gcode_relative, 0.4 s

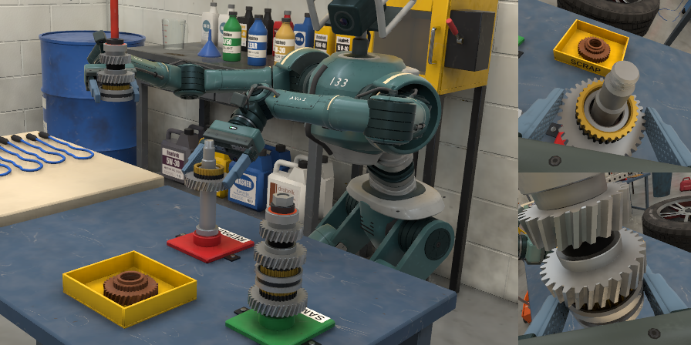R 622 -37 1053, 11 96 -26, 99 -12 0, 72. L 527 254 950, 72 38 -57, 48 -88 1, 91. Base. Camera 1039 1483 1362, -43 -85 -29, -90 44 4

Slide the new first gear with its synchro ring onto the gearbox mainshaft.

T1 G91 G1 X0.0 Y0.0 Z0.0 A0.0 B0.0 C0.0 S61.6
T2 G91 G1 X0.0 Y0.2 Z-55.7 A0.0 B0.0 C0.0 S80.6
